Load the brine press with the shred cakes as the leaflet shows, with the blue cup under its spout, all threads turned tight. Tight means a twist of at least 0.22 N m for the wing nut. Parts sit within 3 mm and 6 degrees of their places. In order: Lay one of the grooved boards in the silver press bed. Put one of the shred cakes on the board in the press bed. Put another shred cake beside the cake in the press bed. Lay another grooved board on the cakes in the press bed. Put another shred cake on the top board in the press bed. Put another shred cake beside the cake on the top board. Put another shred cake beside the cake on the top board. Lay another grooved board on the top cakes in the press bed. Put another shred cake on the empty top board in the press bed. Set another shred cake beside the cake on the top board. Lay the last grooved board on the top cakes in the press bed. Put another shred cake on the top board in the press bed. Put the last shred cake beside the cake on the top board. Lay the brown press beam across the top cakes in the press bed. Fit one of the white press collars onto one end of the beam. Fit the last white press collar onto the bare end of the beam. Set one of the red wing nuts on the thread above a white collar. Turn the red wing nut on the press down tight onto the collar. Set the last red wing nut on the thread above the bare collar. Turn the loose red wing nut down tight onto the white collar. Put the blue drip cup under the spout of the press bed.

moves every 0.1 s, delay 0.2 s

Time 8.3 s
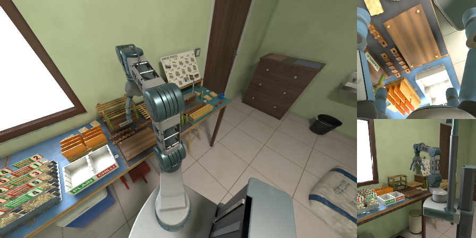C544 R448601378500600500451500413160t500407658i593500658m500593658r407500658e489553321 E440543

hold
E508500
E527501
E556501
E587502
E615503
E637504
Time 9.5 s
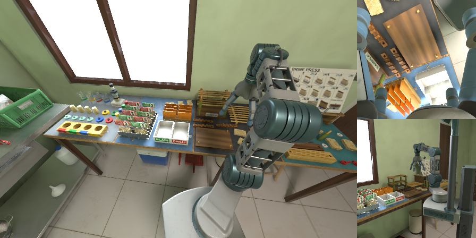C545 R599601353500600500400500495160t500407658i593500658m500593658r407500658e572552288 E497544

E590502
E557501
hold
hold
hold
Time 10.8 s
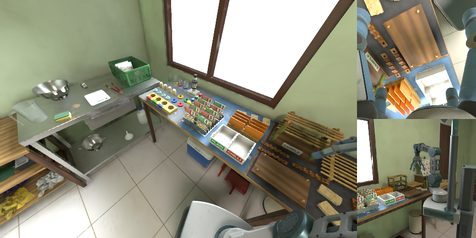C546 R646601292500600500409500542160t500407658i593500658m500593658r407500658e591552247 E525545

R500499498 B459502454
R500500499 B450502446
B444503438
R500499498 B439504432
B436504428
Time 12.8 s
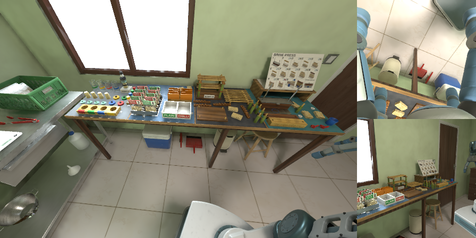C546 R646600293500600500409500541160t500407658i593500658m500593658r407500658e593552248 E525545

B536499441
R501500499 B542498433
B546497427
B549496422
B552496420
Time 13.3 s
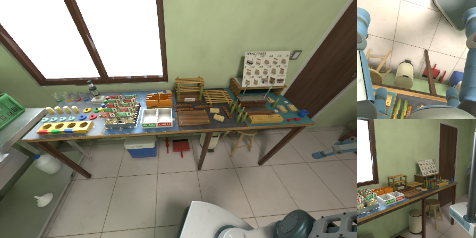C546 R646600292500600500409500542160t500407658i593500658m500593658r407500658e594552249 E525545

B553496420
B552496421
B551496423
B548496428
B544496434
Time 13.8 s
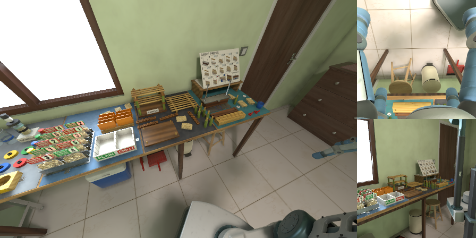C546 R646600292500600500409500542160t500407658i593500658m500593658r407500658e594552249 E525545

B540497442
B534497452
B527498462
B520498473
R499499500 B513499484
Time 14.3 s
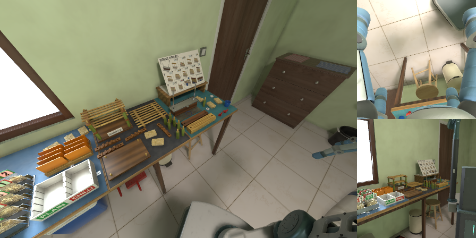C546 R646601292500600500409500542160t500407658i593500658m500593658r407500658e592552248 E525545

B506499494
B506499502
R499500499 B513499507
B523499513
B532499520
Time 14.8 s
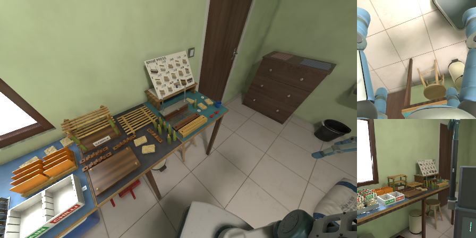C546 R646600293500600500409500542160t500407658i593500658m500593658r407500658e592552248 E525545

B541500526
B549500530
R500500502 B555501533
R500500502 B560502536
B564502538
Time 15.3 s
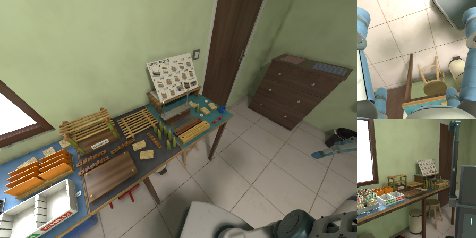C546 R646600293500600500409500542160t500407658i593500658m500593658r407500658e593552251 E525545

B566502537
B567503537
B566503538
B564503535
B561503532
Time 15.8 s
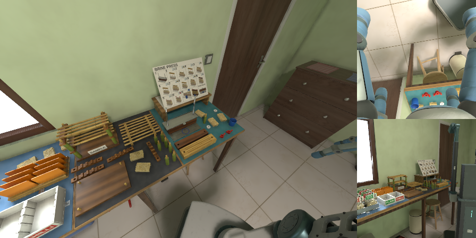C546 R646600293500600500409500542160t500407658i593500658m500593658r407500658e593552252 E525545

B556503528
B550502524
B543502519
B534502516
R500500498 B525501511
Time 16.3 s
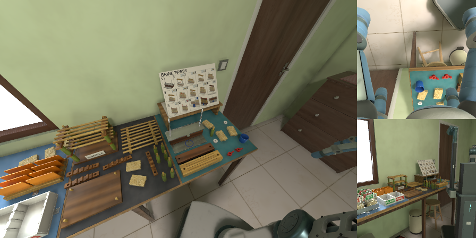C546 R646600293500600500409500542160t500407658i593500658m500593658r407500658e592552250 E525545

B515501505
B506501501
hold
R499499500
hold
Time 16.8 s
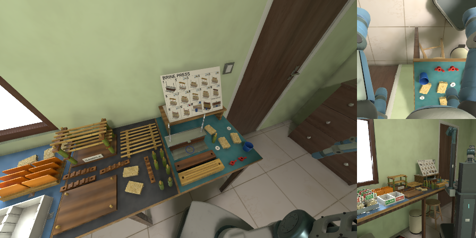C546 R646601292500600500409500542160t500407658i593500658m500593658r407500658e592552248 E525545

hold
hold
hold
R489501502t500512500i488500500m500488500r512500500 B500500500
R477502505
R461503509t500511500i489500500m500489500r511500500
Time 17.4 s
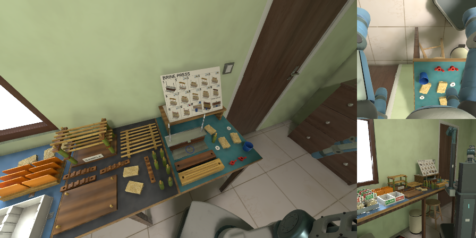C546 R644601293500600500409500542160t500409658i591500658m500591658r409500658e590552247 E525545

R450504511t500510499i490500499m500490499r510500499
R443504512t500511500i490500500m500490500r511500500
R441504513t500511500i489500500m500489500r511500500
R441505513t500512500i489500500m500489500r511500500
R441505513t500511500i489500500m500489500r511500500
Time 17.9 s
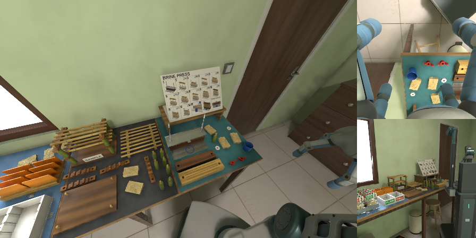C546 R621603298501600500409501542128t500427658i575500658m500575658r426500658e579554240 E525545

R441505513t500511500i489500500m500489500r511500500
R441505513t500505500i491500500m500491500r509500500
R441505513t500504500i496500500m500496500r504500500
R440504513t500501500i500500499m500500499r500500499
R440504514t500506499i493500499m500493499r507500499
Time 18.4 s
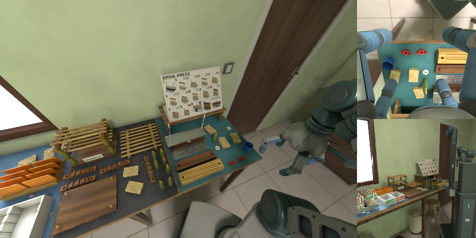C546 R586606305501600500409501542099t500442658i559500658m500559658r441500658e576559236 E525545

R441505514t500501500i498500500m500498500r502500500
R442505513t500505500i492500500m500492500r508500500
R445504512t500498500i501500500m500501500r499500500
R457503509t500498500
R472502506
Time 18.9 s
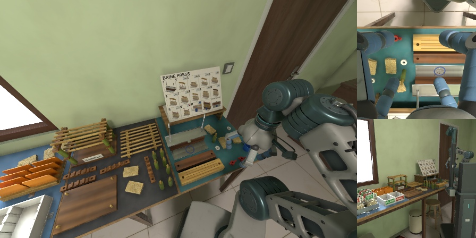C546 R559608311501600500409501542089t500446658i555500657m500555657r446500657e576560245 E525545

R487501503
R495500501
hold
hold
R498508499
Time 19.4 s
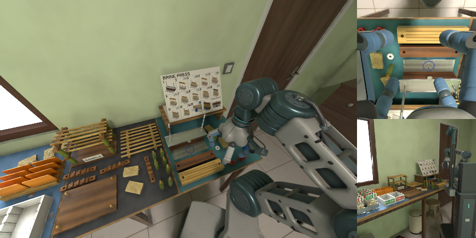C546 R548609313500600500409500542094t500443657i557500657m500557657r443500657e576560249 E525545

R495518497
R491530494
R487539491
R485545489e503509495
R485546489
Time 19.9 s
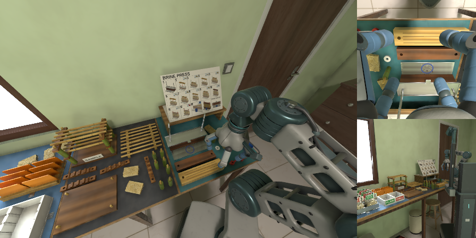C546 R545619311500600500409500542094t500443657i557500657m500557657r443500657e578562247 E525545

R488537492
R491527495e511496510
R493522496e522487523
R494521495e522483526
R494519495e512485521
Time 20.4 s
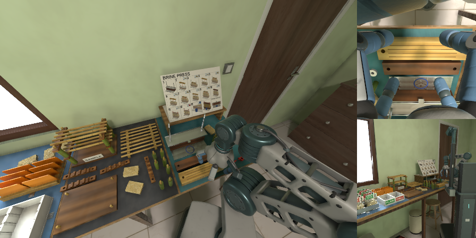C546 R539639307501600500409500542094t500443657i557500657m500557657r443500657e583561252 E525545

R494515495e505489515
R497508497e502495507
hold
hold
hold
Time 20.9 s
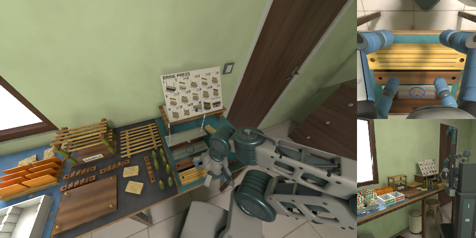C546 R536646305500600500409500542094t500443657i557500657m500557657r443500657e586557259 E525545

hold
hold
R501500501
hold
hold
R499501501
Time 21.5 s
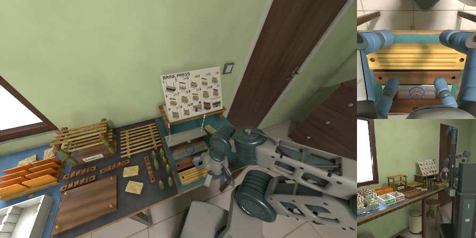C546 R536646305500600500409500542094t500443657i557500657m500557657r443500657e586557259 E525545

R497508507
R495516514e483489518
R492524521e475487529
R491530523e471490534
R493530517e476496529
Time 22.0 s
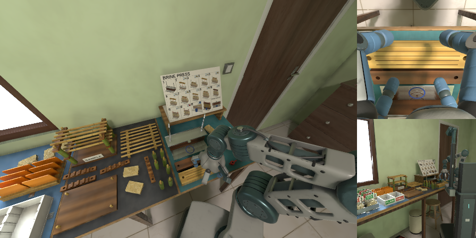C546 R534653311500600499409500542094t500443657i557500657m500557657r443500657e579553266 E525545

R496528509e483500521
R499523502e489502514
R500519500
R500510500
R500503500
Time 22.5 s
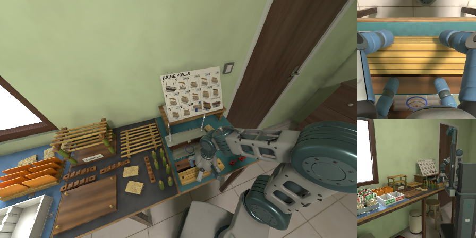C546 R532667315500600500409500542094t500443657i557500657m500557657r443500657e569552278 E525545

hold
hold
Rt500505500i495500500m500495500r505500500
hold
Rt500505500i495500500m500495500r505500500
Rt500501500i495500500m500495500r505500500
